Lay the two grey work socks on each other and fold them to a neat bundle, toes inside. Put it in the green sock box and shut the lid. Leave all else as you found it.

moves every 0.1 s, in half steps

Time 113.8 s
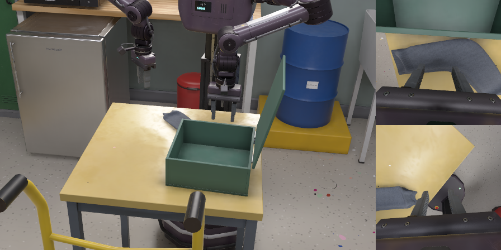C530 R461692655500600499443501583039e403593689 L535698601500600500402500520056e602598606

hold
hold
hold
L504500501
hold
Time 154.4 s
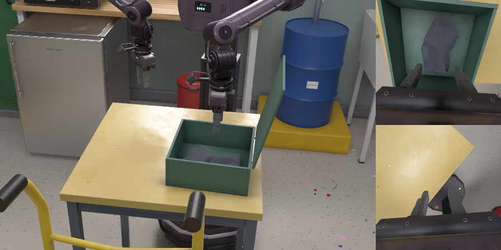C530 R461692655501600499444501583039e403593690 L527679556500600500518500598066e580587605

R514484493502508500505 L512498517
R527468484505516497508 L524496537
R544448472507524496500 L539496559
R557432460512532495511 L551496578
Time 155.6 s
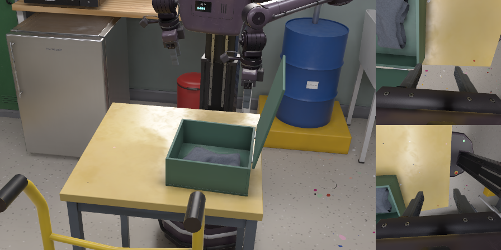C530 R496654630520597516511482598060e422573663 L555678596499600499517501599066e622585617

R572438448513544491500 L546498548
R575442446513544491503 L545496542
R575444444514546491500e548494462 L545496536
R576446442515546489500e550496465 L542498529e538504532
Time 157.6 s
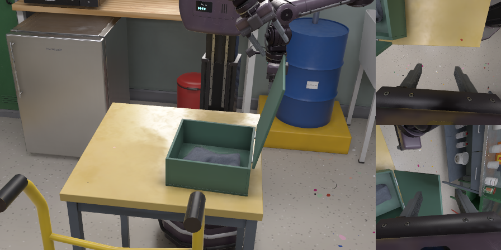C530 R568620571561579490577438486066e479578637 L576677608500600500517500599066e642590633

L501498502
R501502504
R507514504
R516528502500498500474e523508499
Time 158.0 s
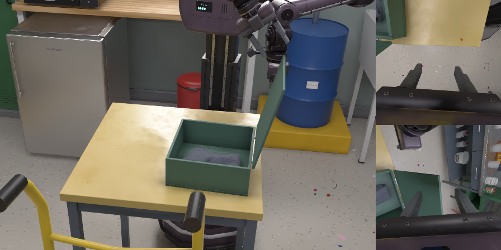C530 R568620571561579489577438486066e480579637 L576677608500600500517500599066e642590634

R525544500
R529552499498500501469
R520544501
R503526505
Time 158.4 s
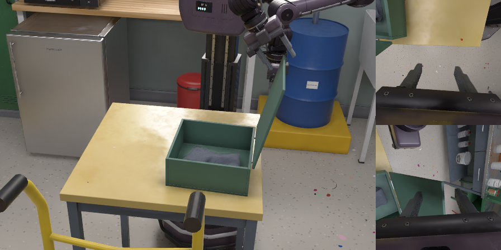C530 R574631570560579490578439487066e484583636 L576677608500600500517500599066e642590634

R475510508499500498500
R448498512499500496500
R426492515499500494500
R415494519500500492500
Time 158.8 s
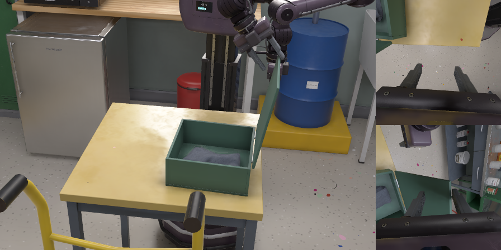C530 R568632571562577489576437487055e470587635 L576677608500600500517500599066e642590633

R408502521500500492500
R408508521498500489500
R409514519499498487500
R409520519499498487500
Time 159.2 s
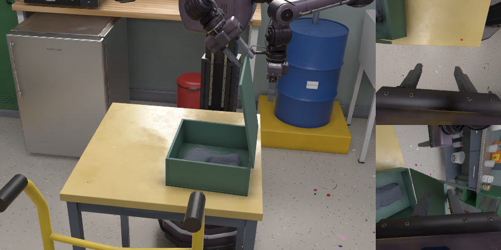C530 R548633575568572487571431488035e447595639 L576677608500600500517500599066e642590634

R411530520498500489500
R415538521498500489500
R419546520498500489500
R422552516498500489500
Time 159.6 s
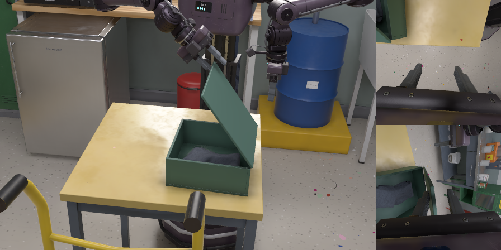C530 R526642579575565486564424489036e430606649 L576677608500600500517500599066e642590634

R429560514498498491500
R435566513498498491500
R441570513498500491500
R448572512500500492500
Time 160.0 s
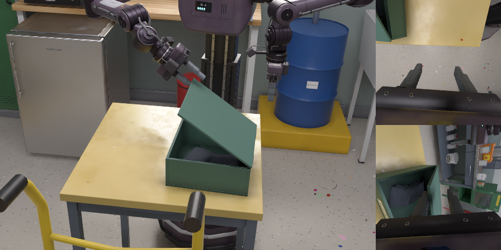C530 R513654581579560486559420490036e421615658 L576677608500600500517500599066e642590634

R454574512500500492500e486528525
R460574511498500493500e489524522
R465568508498500493500
R471562508500500492500
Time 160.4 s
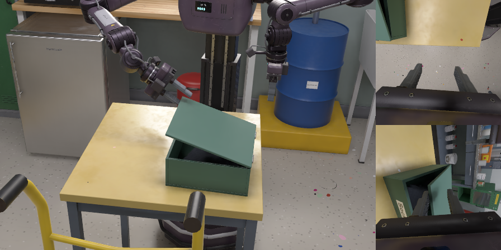C530 R503673583583554486554416491036e418621664 L576677608500600500517500599066e642590634

R480552505500500492500
R486544505498502493500
R491532504
R495524505
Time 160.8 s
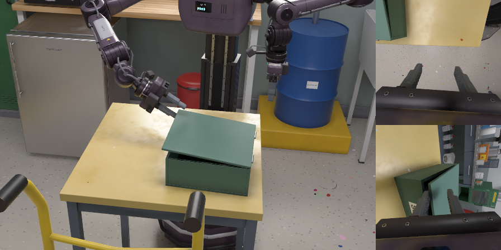C530 R499683583585550485549413492036e418626666 L576677608500600500517500599066e642590634

R497516503
R497514503
R500510502
R500508502
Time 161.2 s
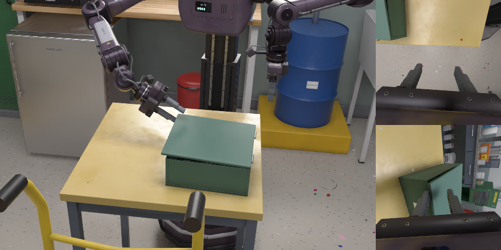C530 R499687583585550485550414492036e419627666 L576677608500600500517500599066e642590634

R500506502
R499506504
R501506504
R501506504
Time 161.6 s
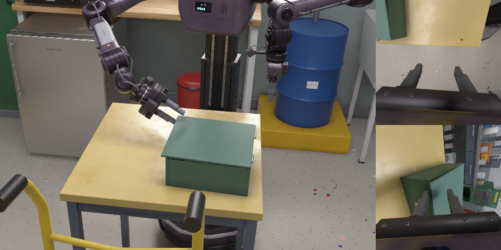C530 R499689583585550485550414491036e419628665 L576677608500600500517500599066e642590634

R501504502
R500504502
R500504502
R500502502
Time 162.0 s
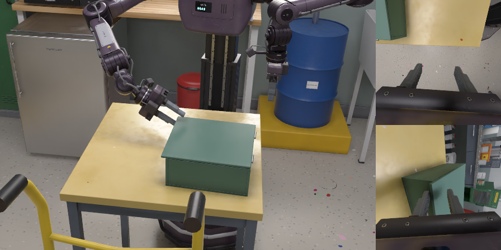C530 R499690583585550485550414492035e420628665 L576677608500600500517500599066e642590634

hold
hold
hold
R493500504500500500503
R482500506500500500516
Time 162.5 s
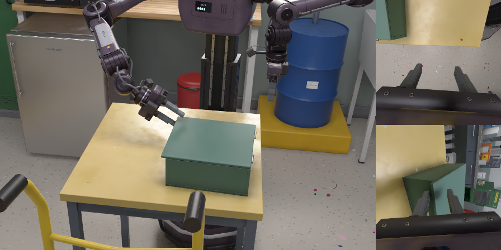C530 R498690584585550485550414492035e420628665 L576677608500600500517500599066e642590634

R471496508
R466488506500500498527
R469464507
R476438507e481468510
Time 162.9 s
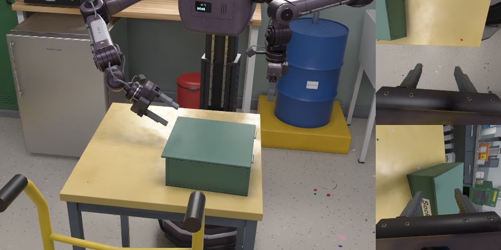C530 R491685585586550485549413491066e417626668 L576677608500600500517500599066e642590634

R484420506e480460507
R490416506
R493432504
R495454503
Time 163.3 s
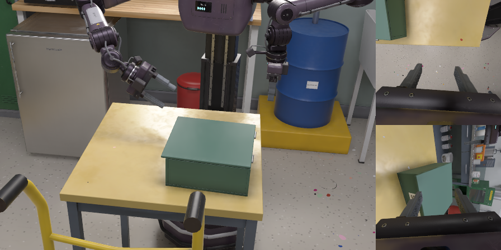C530 R489670585585550485549413491066e412619671 L576677608500600500517500599066e642590634

R498478501
hold
hold
hold
